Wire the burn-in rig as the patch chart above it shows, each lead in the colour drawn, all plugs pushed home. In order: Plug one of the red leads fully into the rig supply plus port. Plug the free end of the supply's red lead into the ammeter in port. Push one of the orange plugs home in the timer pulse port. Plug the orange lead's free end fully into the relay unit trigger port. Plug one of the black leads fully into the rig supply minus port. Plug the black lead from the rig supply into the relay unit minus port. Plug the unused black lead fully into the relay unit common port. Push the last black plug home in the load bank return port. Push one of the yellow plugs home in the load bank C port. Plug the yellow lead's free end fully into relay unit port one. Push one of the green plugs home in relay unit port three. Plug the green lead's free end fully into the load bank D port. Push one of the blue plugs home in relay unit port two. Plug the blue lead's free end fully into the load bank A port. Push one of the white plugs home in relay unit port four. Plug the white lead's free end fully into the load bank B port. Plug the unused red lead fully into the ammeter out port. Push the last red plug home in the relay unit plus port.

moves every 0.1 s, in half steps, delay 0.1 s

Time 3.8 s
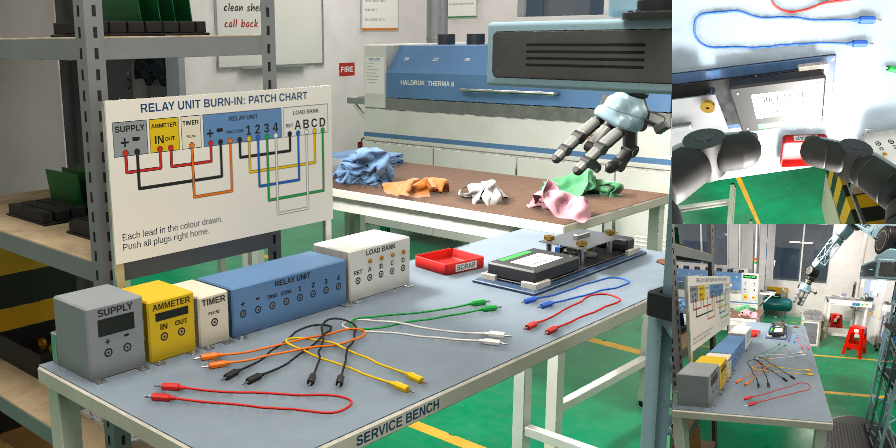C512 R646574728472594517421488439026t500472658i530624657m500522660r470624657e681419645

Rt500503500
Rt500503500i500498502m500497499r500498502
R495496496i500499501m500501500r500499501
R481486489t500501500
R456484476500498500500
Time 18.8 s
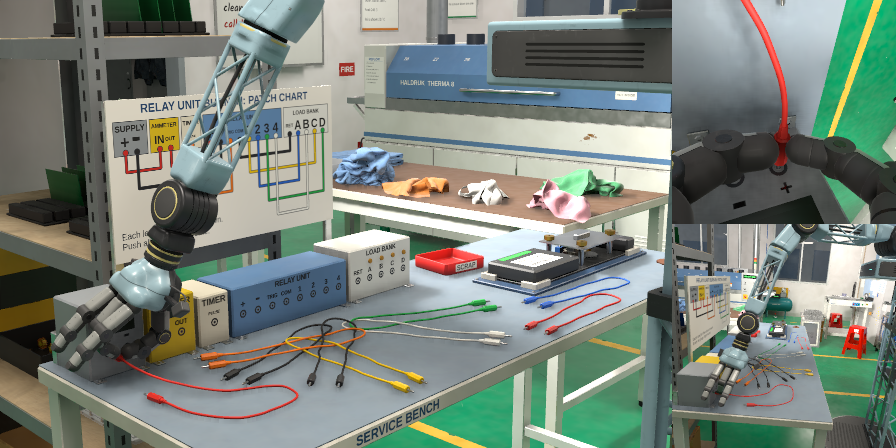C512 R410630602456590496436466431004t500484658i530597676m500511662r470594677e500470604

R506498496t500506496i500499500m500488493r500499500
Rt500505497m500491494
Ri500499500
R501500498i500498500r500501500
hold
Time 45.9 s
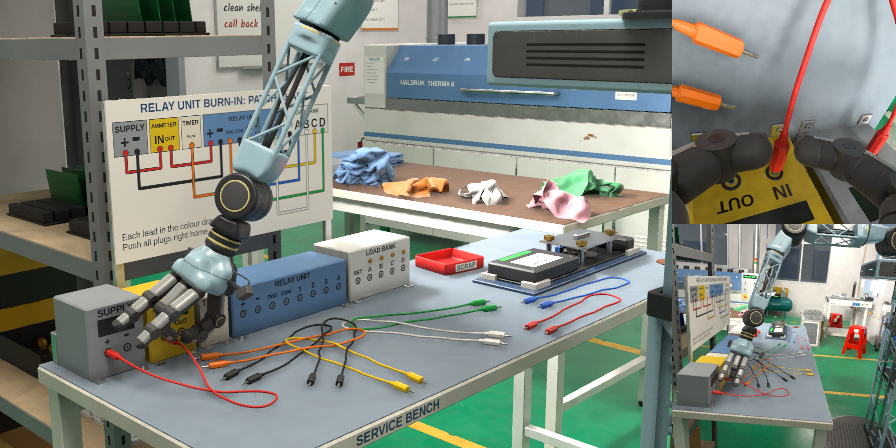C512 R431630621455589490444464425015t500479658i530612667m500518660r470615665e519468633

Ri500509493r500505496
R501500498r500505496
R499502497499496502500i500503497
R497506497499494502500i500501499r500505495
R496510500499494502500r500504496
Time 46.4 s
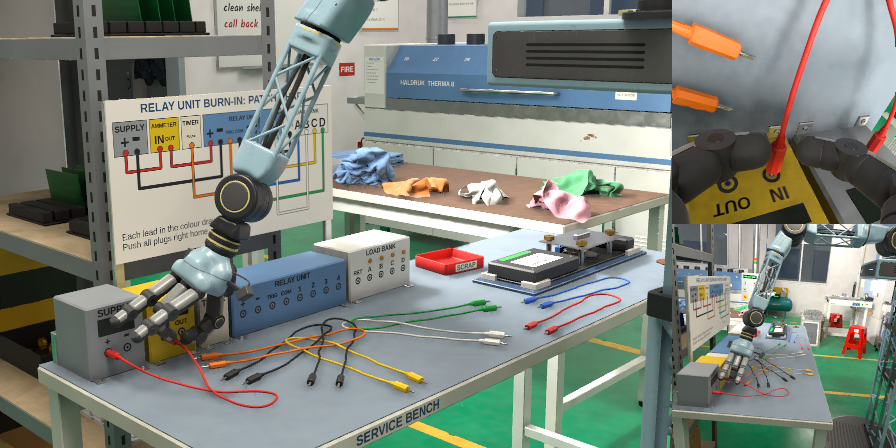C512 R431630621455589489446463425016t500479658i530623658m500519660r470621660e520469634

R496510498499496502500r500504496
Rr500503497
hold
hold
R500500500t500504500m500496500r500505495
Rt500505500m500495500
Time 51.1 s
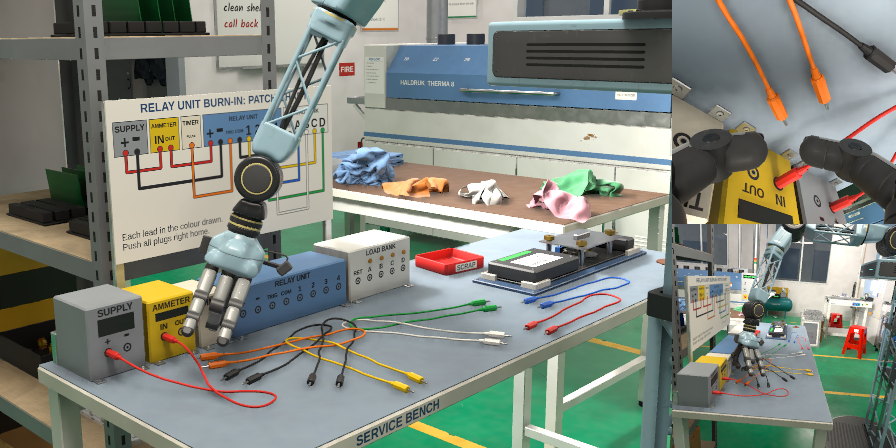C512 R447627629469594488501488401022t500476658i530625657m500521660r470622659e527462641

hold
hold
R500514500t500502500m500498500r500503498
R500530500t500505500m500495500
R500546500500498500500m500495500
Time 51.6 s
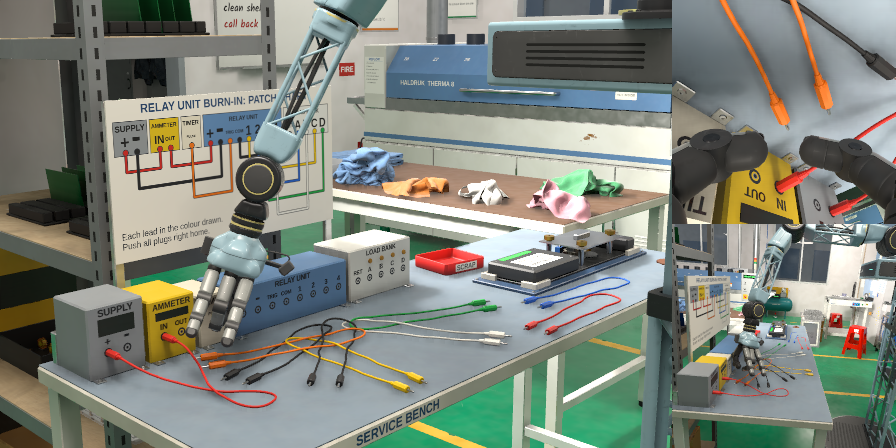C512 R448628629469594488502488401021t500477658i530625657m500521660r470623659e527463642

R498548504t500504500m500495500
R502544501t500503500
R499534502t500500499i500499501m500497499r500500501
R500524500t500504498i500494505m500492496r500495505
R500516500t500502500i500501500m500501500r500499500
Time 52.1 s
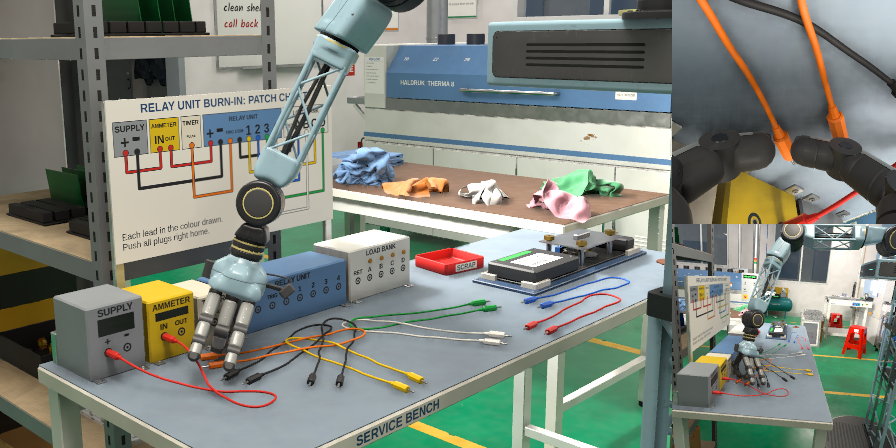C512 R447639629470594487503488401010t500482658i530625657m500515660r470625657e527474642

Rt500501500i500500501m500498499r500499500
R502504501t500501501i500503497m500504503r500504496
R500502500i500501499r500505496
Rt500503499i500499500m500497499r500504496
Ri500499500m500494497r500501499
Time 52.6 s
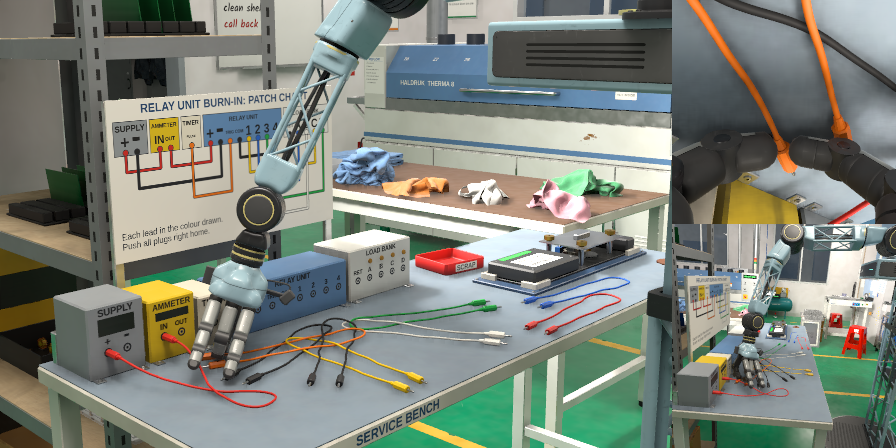C512 R448641629470594488503488401008t500483657i530622660m500514660r470621661e527476642

Rt500503499i500499501m500493497r500497503
Rt500504498i500499500r500492506
Rt500505498i500499500m500493497r500494505
Ri500499501m500492496
R500494500t500506497i500492505m500491496r500502499
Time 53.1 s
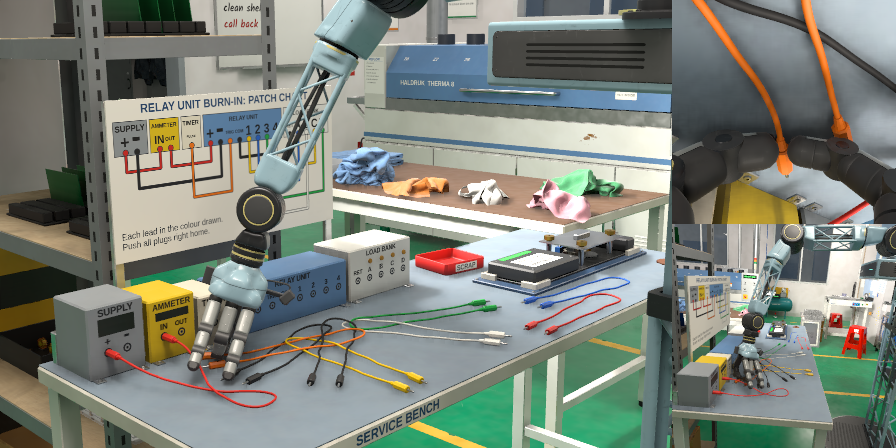C512 R447641629470594488503488401005t500484658i530617663m500513660r470614666e527476642

R500488500498500499500i500492505m500490495r500502499
R500478500496500500500t500507496i500495503m500490495r500501499
R502468501489500500500t500508496i500495503m500489495r500499501
R502462501485500500500t500509495i500495503m500488494
R501462503485500500500i500495503m500487493
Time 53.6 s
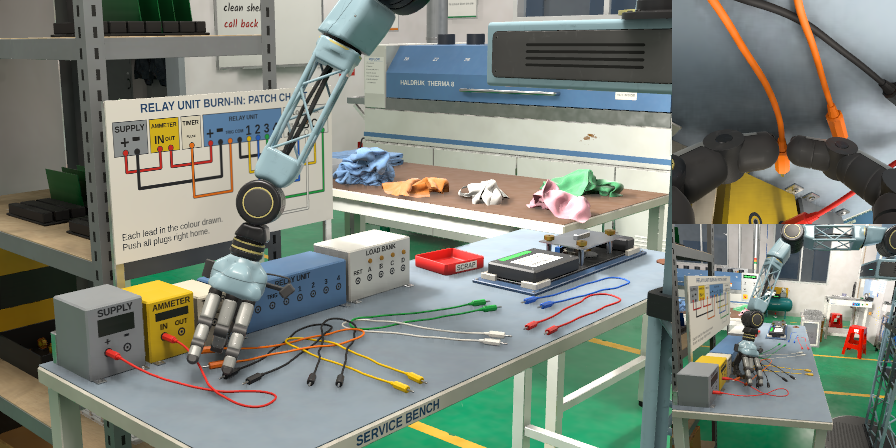C512 R447637629470594485503485401005t500484658i530609668m500512660r470613667e531475645

R498472499488500501500t500510495i500496502m500486492r500499500
R498482499
R498492499t500510494i500497502m500484491r500497502
Rt500511493i500497502r500493504
Ri500496502m500483490r500492505
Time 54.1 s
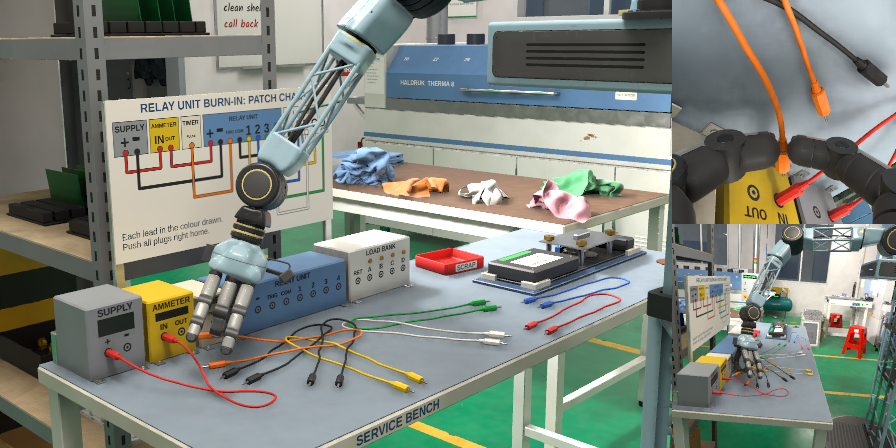C512 R447631629470593478503478403004t500485658i530603672m500512660r470612667e539476652

hold
Rt500512492i500496502m500481489r500494503
hold
Ri500497502m500481488r500495503
Ri500497501r500494503
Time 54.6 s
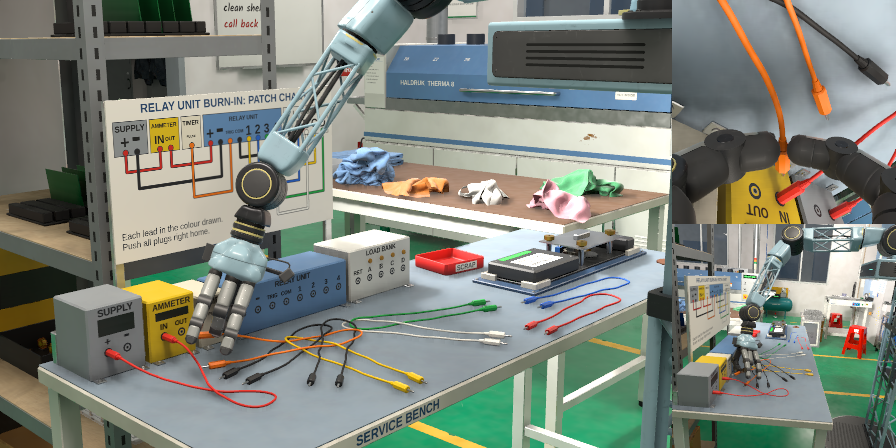C512 R447631629469593478503477403004t500485659i530598675m500512661r470601673e539476652

hold
R508494491
R520484478500504500500
R544472469498514499500
R575460469496528498500
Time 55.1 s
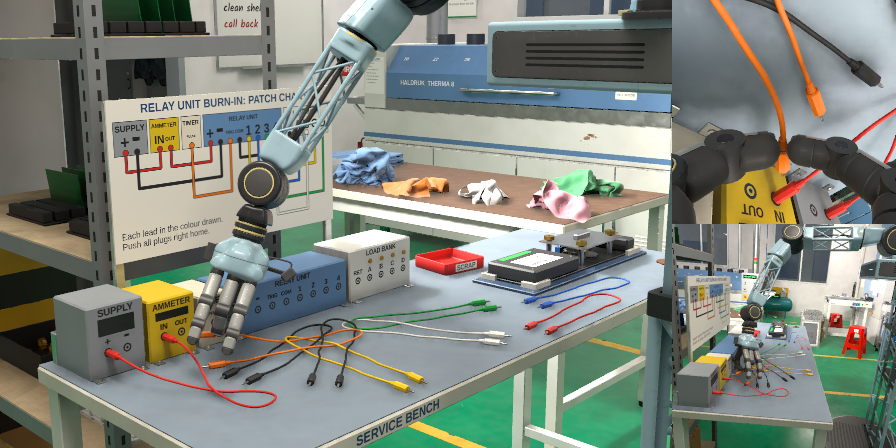C512 R449629627469593478502477403004t500485659i530595676m500512661r470595676e539473652

R596460494495542498500
R603472539492556499500
R599492583489564500500
R587506610488566501500
R573514617488562503500
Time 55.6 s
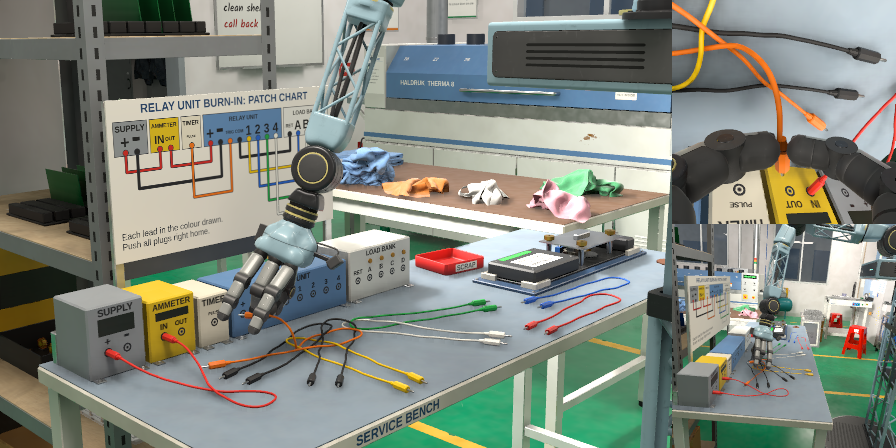C512 R471622631462592487464472411004t500485659i530595676m500512661r470595676e539452650

R558522613492554503500e579526554
R539526600495542502500e562536543
R510528577499526502500e530536522
R492526549500514500500e506530507
R486520522e496524500
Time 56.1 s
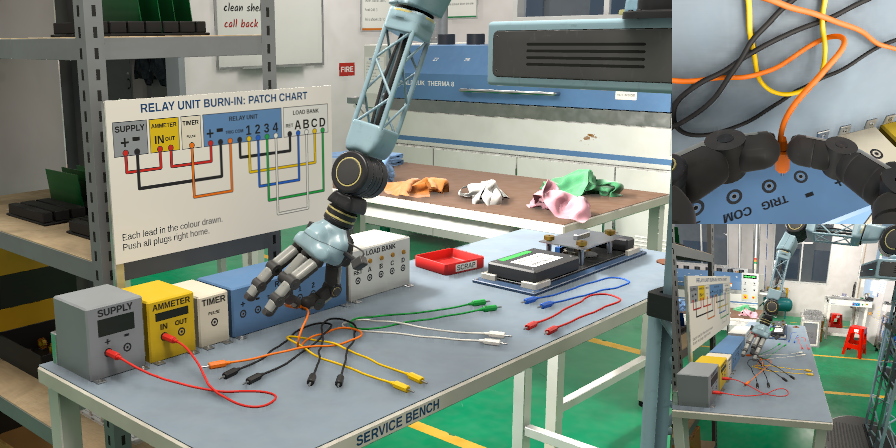C512 R483627658457590498432465436004t500485659i530595676m500512661r470595676e556458662

R492510509e493510497
hold
hold
hold
hold
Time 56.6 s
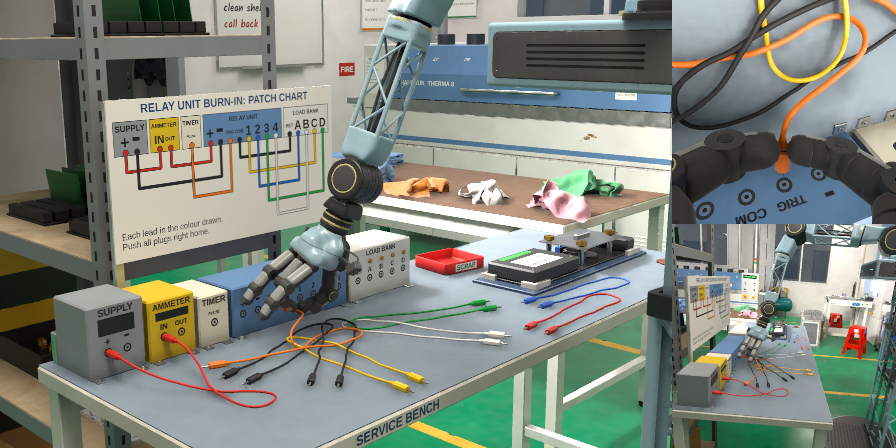C512 R481630661457590499430466437004t500485659i530595676m500512661r470595676e555461662

hold
hold
R494498504
R490496509
R487498510
R489500510
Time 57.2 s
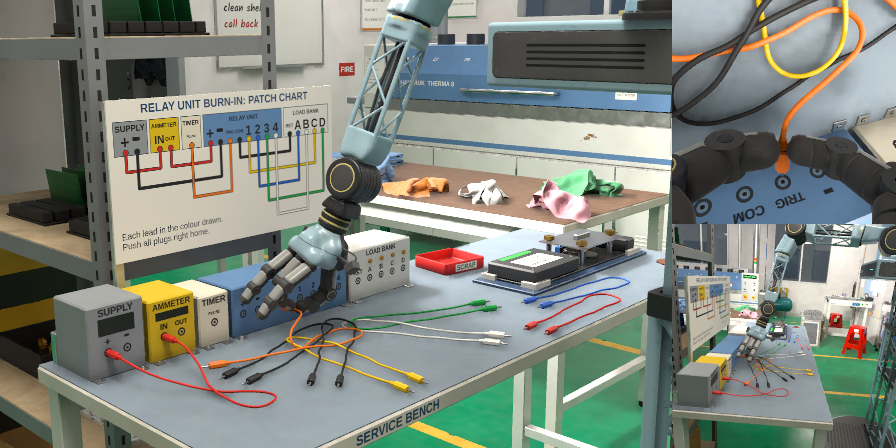C512 R480630662457590499430466437004t500485659i530595676m500512661r470595676e555461662

R490502509
R492502509
R492504508501498503500
R492502508
R494500508502498501500
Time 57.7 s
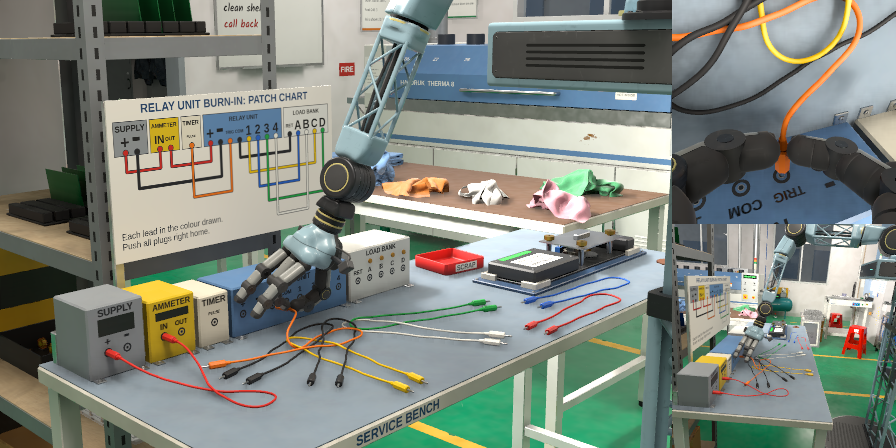C512 R477630664456590499431466437004t500485659i530595676m500512661r470595676e556463662

R494498508502498501500
R493498506
R495498507
hold
hold
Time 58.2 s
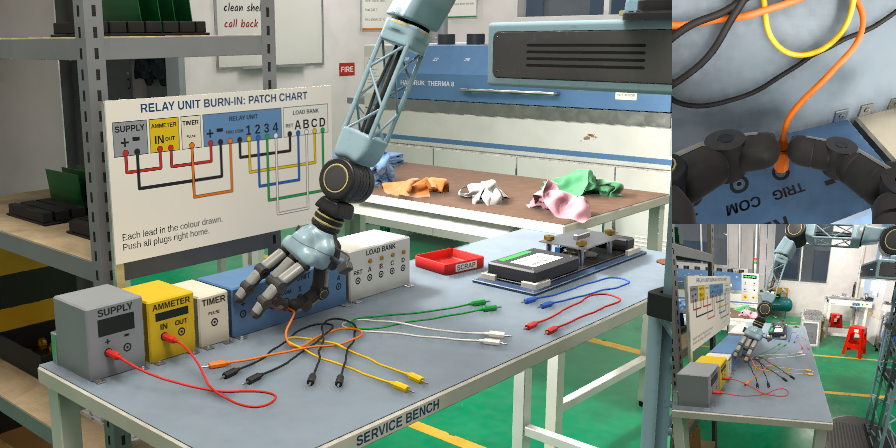C512 R477630665456590499432466435004t500485658i530595676m500512661r470595676e556464663

Rm500482489
R499500502t500506496m500491495
R500500500500500500500t500499500m500499500
R501500498499494502500m500501500
R502498501498486504500t500499500
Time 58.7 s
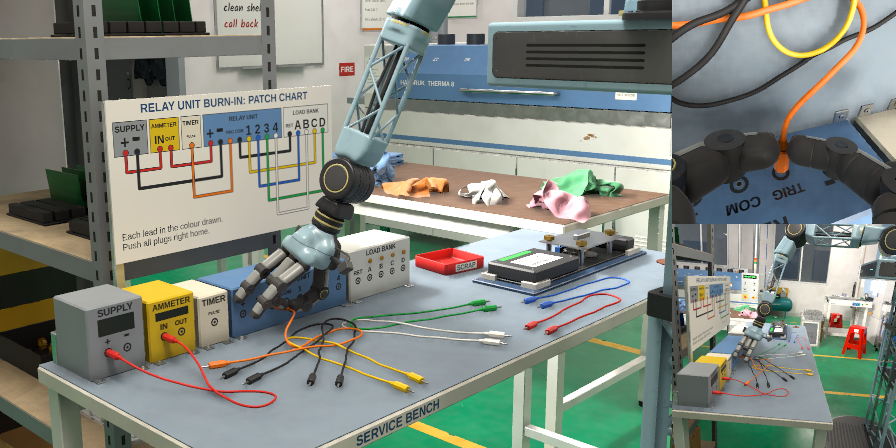C512 R477630665456590499432466435004t500484658i530595676m500512661r470595676e556464663

R504500502497480503500t500498500m500502500
R502498501497480503500t500497500i500507497m500503500r500507497
R500500500499486502500t500495500i500518490m500506500r500517491
R500500500499494502500i500520489r500518489
Ri500519487m500503499r500515490
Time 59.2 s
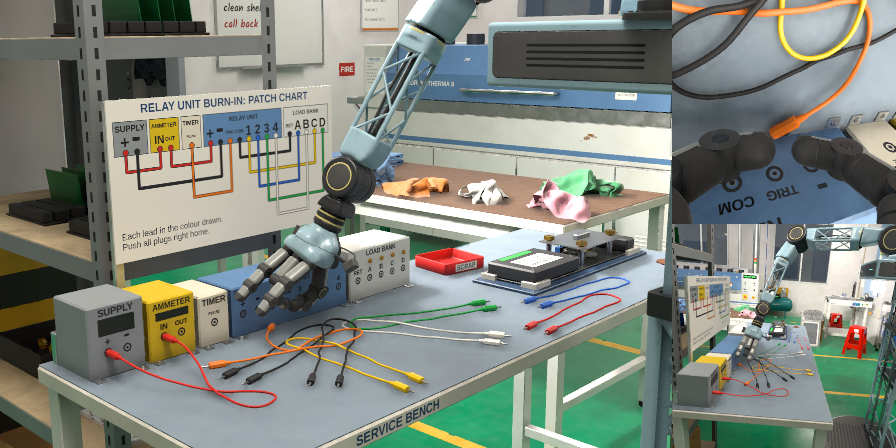C512 R477630665455589492443464426013t500481658i530606670m500517661r470606671e567469668

Ri500512491r500513490
Ri500508493r500511492
R497492492t500498500i500505496m500502500r500507494
R490480483t500497500m500503500
R482476470503502499500r500502498
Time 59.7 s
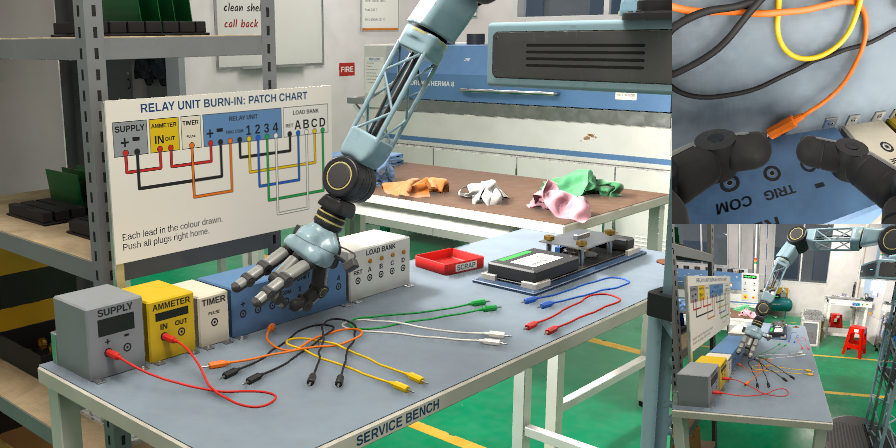C512 R477629664454589491443463427018t500478658i530624658m500519660r470622659e568470668

R478486462507504494500r500505496
R474496454510506491500
R474500456511506490500r500502498
R478500460512508488500e380460415
R485500469515508487500e382462405
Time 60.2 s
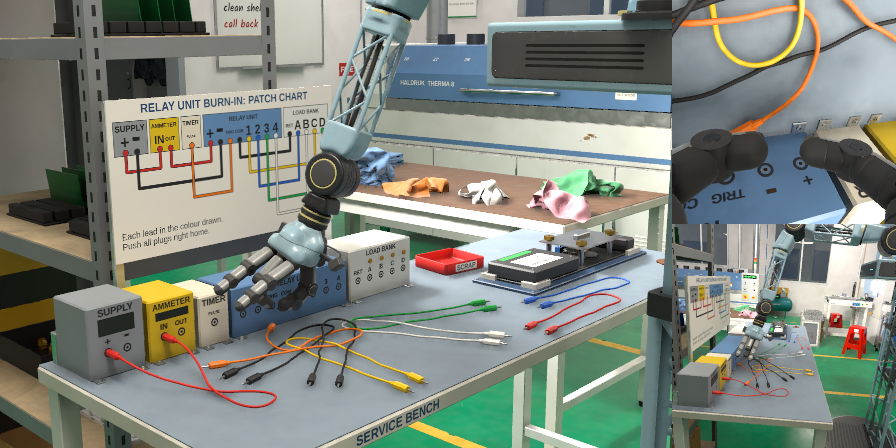C512 R471627654459591498438471427022t500476658i530624657m500521660r470625657e547458657

R489502475517508486500e381466393
R488502477517508486500e383472383
R490502483518508484500e395480382
R490502483516508483500e399486372
R489502480515508487500e416494384
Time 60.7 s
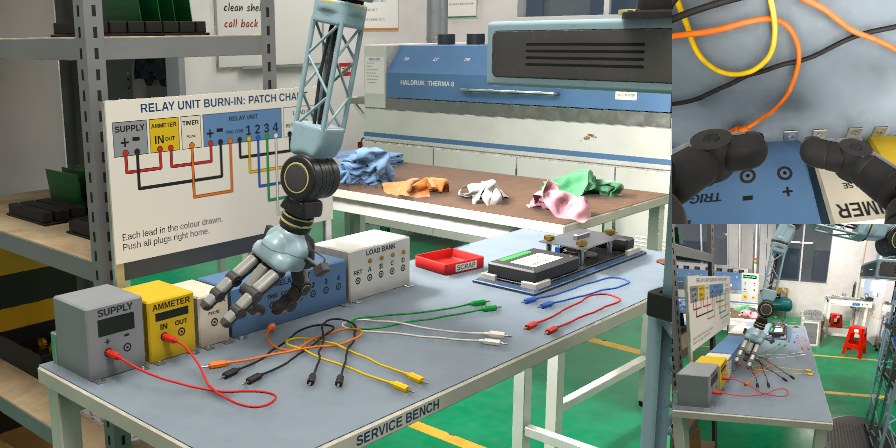C512 R469627650470594513431488429022t500476658i530624657m500521660r470625657e521451633

R483500475510508493500
R487502479504508495500
hold
hold
R501500498
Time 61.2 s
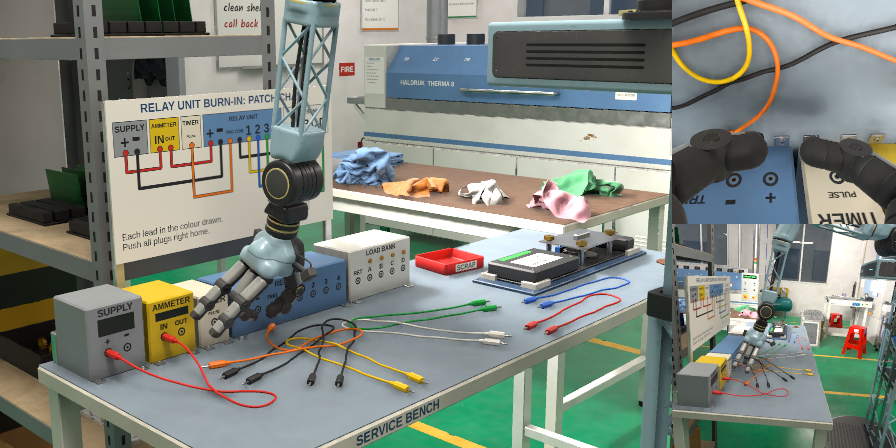C512 R466628646475595519427495432022t500476658i530624657m500521660r470625657e508451615

hold
hold
hold
R503514503500504500500t500503500m500497500
R507528505500506500500t500503498i500499501m500495498r500498501
R511544505500510500500t500501500i500501500m500499500r500500499
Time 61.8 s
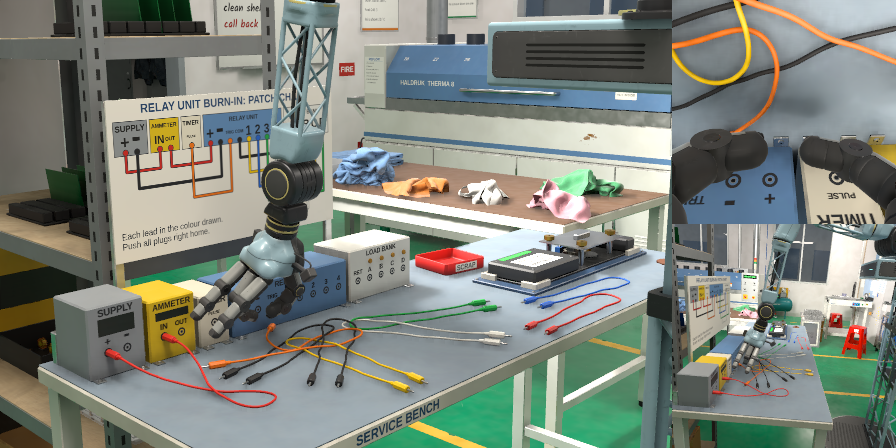C512 R466628645476595519426495433021t500477658i530624657m500521660r470625657e508451614

R509550504500510500500t500501499m500498499r500501500
R505546504t500504498i500496503m500493497r500498502
R504536502t500499500i500499500m500501500r500501500
R501524503t500503499i500500499m500496499r500498502
R502516501t500500501i500505496m500503502r500501499
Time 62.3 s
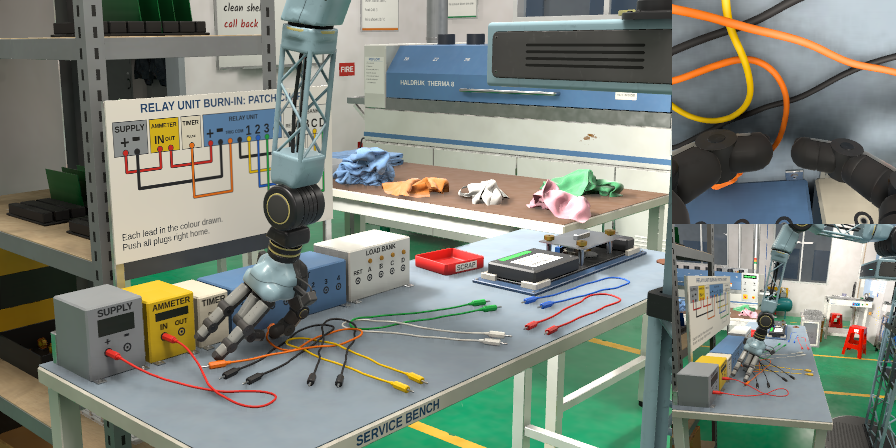C512 R468639647477595520422495437012t500480656i530619662m500515658r470623658e506462614

Rt500500501i500506495m500502502
Ri500505495
Ri500504496r500501499
Rt500501501i500502498m500499500
Rt500504501m500495500
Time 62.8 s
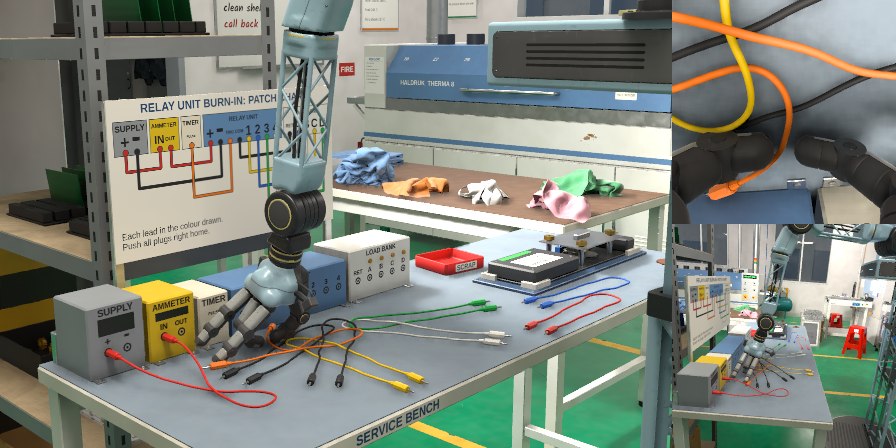C512 R468641647477595520422495437014t500480657i530622659m500518660r470624657e506464615

hold
Rt500504501i500502498m500495500
Rt500503501m500495500
Rt500503501m500495500
Rt500503501m500495500
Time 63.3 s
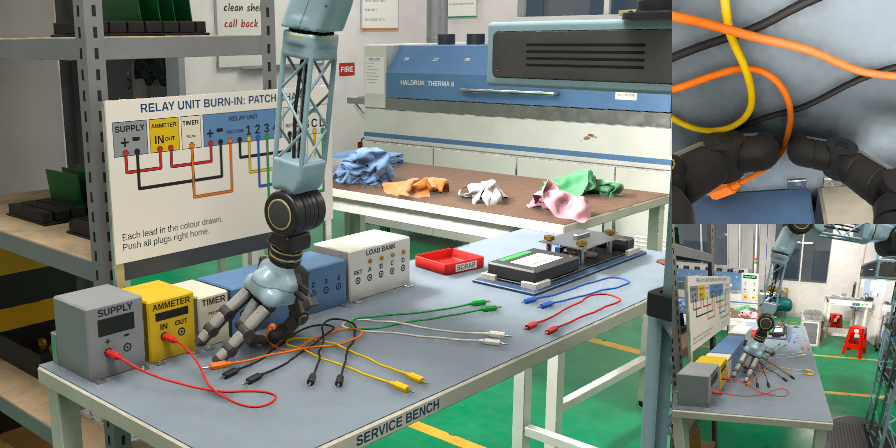C512 R468641647477595520422495437003t500485657i530622659m500512660r470625657e506464615

Rt500504501m500495500
Rm500494499
Rt500500499m500498499
Rt500504497i500501499m500491495r500497503
Rt500509494i500497502m500484490r500493506
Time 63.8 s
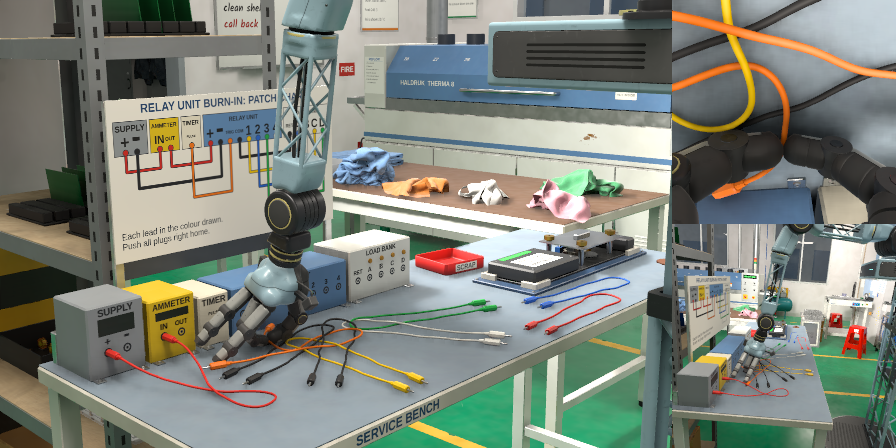C512 R468641647477595521422495437000t500487658i530622660m500509661r470625657e506463615

R501502498t500512493i500493505m500480487r500493506
R501496498i500491507r500492506
R502488501i500491507m500483489r500492506
R502478501503502499500i500493506r500492506
R502470501i500495503r500492505
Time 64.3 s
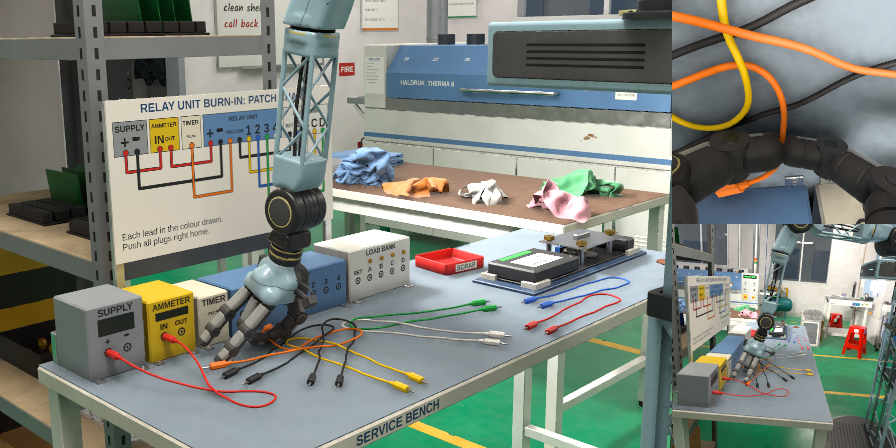C512 R468640646476595520422494437000t500488657i530614666m500506659r470615665e507462616

R500466500498500505500t500511494i500498501r500492505
R500468500492500509500t500508496i500496502m500487492r500492505
R503480503492500509500t500506497i500493504m500490494r500492505
Rt500508496m500488492r500493504
R499500497t500507496i500494503m500489493
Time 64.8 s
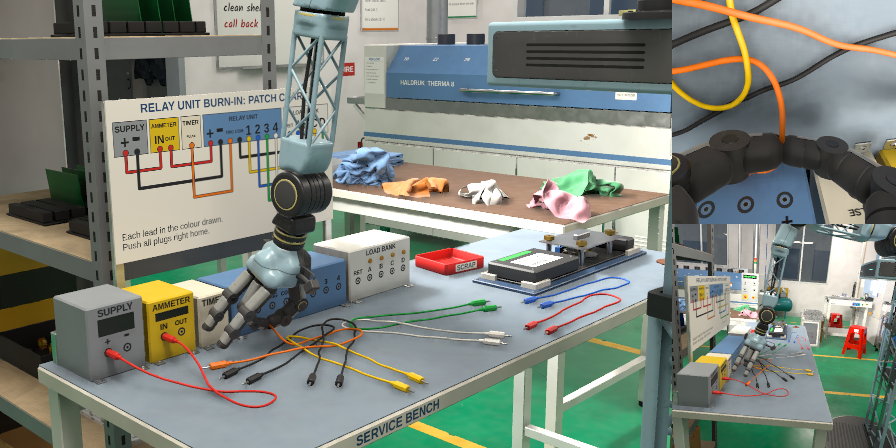C512 R468633647472594517422488438000t500488657i530605671m500506660r470603673e512455622

Rt500505498i500495502m500492496
Ri500496502r500498501
Ri500496502m500492495
Ri500496501r500499500
Ri500498501
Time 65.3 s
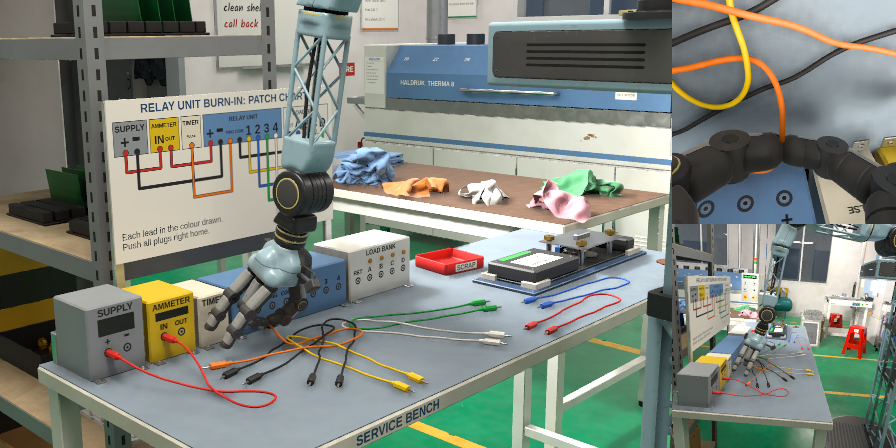C512 R468633647471594517422487438000t500488658i530597675m500506660r470598676e513456624

Ri500499500r500499500
Rr500498501
hold
R502498496
R507496488
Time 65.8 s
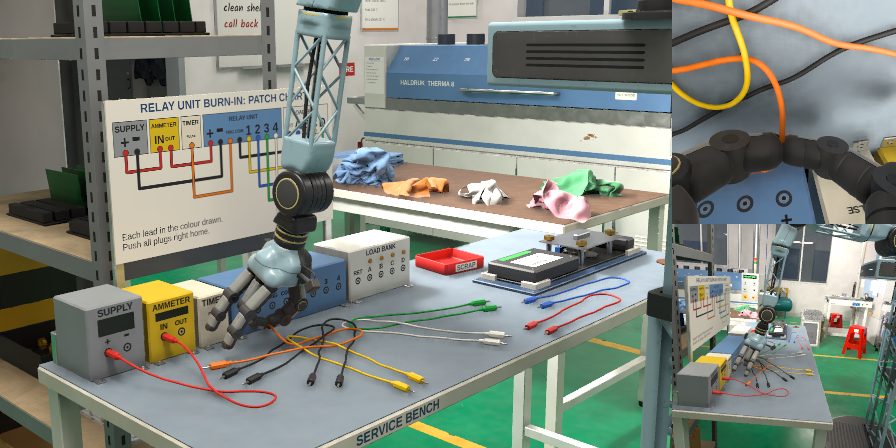C512 R468633646471594517422487438000t500488658i530594676m500506660r470595676e513456624

R513492475500494500500
R515490461500472500500
R515490456500450500500m500491495
R513494460500434500500t500507496m500489493
R509496465500428500500t500508496m500487492
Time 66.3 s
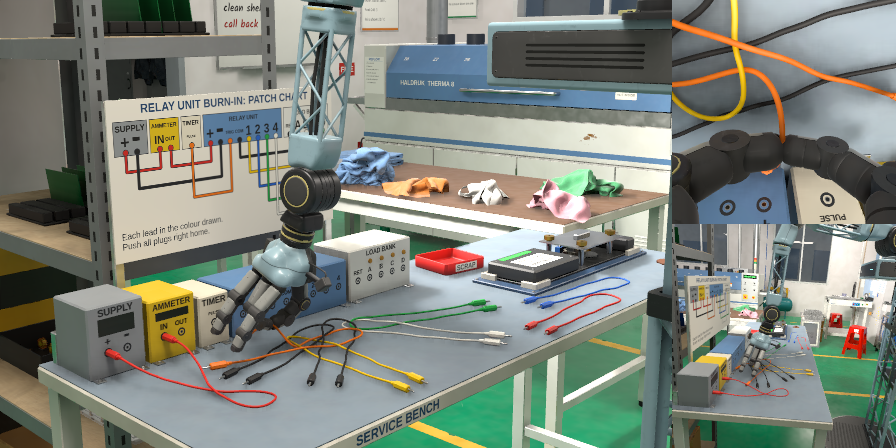C512 R470631639469594512434488426000t500488658i530595676m500506660r470595677e515453626

R504498467499424502500t500509495m500486491
R500500470497424501500t500510494m500484489
R498502469497428501500t500511493m500482488
R497502472497438501500
R497502477500458500500
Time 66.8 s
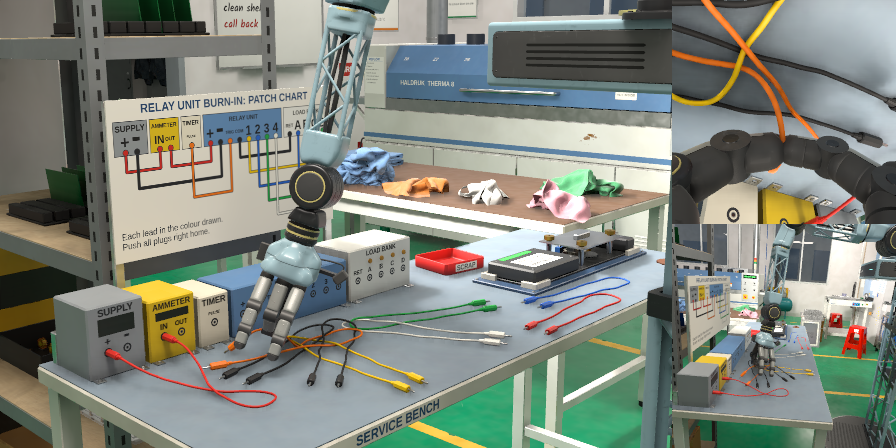C512 R471631630468595491491488401000t500489657i530595676m500506660r470595677e527456641

R498502486500478500500
R498500490497492501500
R501500498
Rt500507496i500499501m500487492r500499500
Rt500505497m500491495
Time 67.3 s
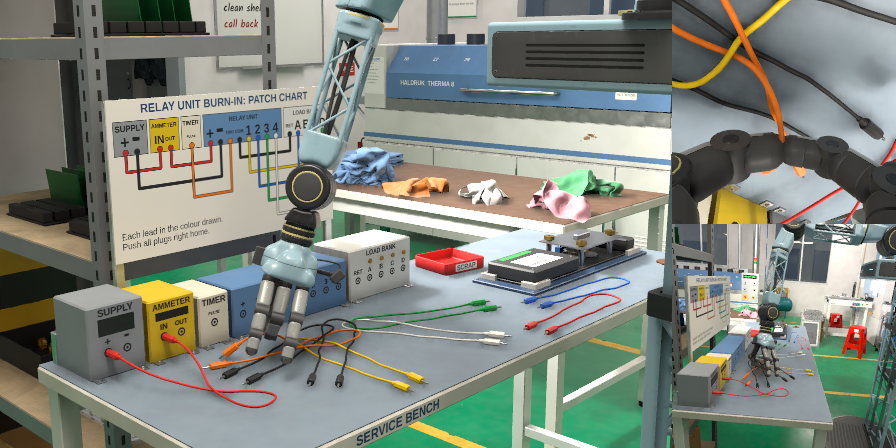C512 R471631626471594485512487401000t500489657i530595676m500506660r470595677e533459647

hold
hold
hold
Ri500501499
hold
